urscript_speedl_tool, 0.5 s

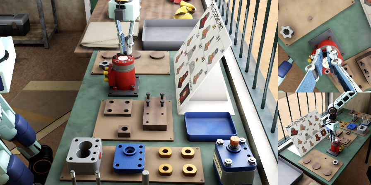R -61 559 1192, 0 100 0, 94 0 -33, 12. Base. Camera 1527, -1 53 85, 100 2 0

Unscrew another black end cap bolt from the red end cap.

speedl(in_tool([-0.005, 0.010, 0.001, 0.01, 0.00, 1.93]), a=5)
rq_move(220)
set_base([0.000, 0.000, 0.000])
